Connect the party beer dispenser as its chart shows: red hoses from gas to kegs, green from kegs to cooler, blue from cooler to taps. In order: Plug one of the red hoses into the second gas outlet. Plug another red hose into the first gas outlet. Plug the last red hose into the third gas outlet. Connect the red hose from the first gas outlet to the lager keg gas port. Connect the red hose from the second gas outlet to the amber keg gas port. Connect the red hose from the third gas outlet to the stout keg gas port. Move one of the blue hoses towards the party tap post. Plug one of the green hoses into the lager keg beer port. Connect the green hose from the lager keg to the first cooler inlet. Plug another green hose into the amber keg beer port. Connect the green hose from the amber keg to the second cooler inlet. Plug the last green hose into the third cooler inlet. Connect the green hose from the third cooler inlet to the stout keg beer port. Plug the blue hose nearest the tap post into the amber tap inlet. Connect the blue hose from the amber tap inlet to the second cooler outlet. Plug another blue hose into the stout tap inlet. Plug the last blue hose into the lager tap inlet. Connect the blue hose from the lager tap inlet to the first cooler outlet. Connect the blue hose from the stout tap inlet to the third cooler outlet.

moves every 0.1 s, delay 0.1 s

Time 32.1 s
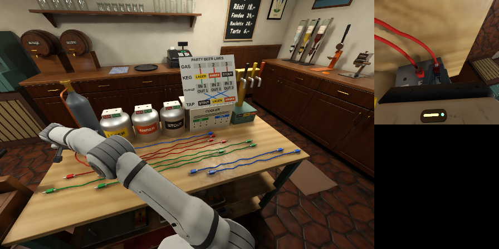C536 R350638377470586542406480473015e449574310

R497499511
R500501501500500500500
R500500501501500501500
hold
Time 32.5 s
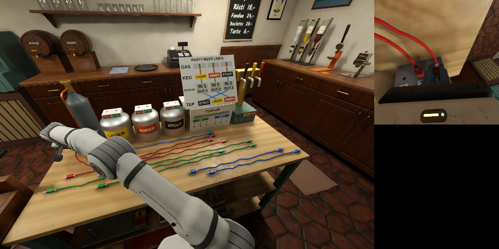C536 R350638377470586542406480473015e449574310

hold
hold
hold
R500499501501500501500
hold
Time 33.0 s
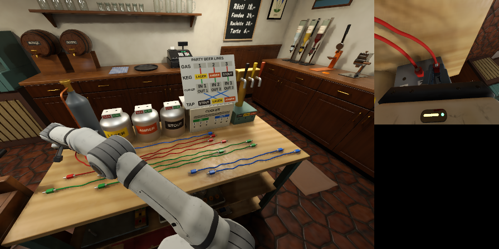C536 R350638377469585542406480473015e450573310

R500499500
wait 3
R500499500500501500515
R500499500500500500512
hold
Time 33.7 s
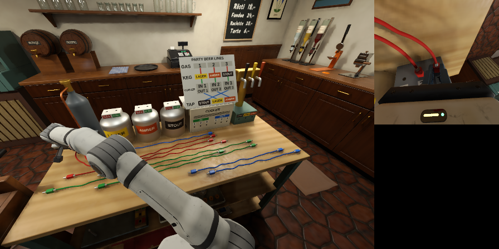C536 R350638377469585542406479473016e450573310

hold
hold
hold
R502496498
R503492496
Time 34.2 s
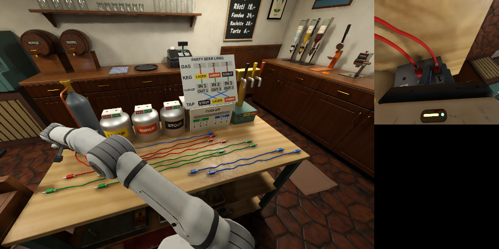C536 R350638377469585542406479473027e450572310

R506484488501495500500
R509479481502489499500
R508480478503481498500
R505489479503474498500
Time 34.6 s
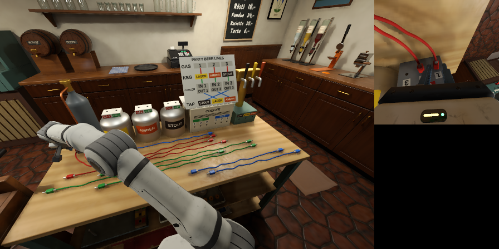C536 R353630371465584541410481462027e456561306

R503497480503471498500
R503497480504470498500
R502498479504469498500
R503499479504469498500
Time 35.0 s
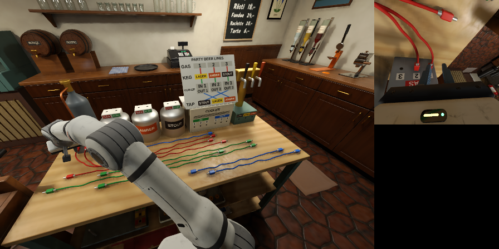C536 R354629362453584527433486427027e462554305

R503500479504470498500
R503499478504470498500
R504500478504469498500
R505500478504469498500
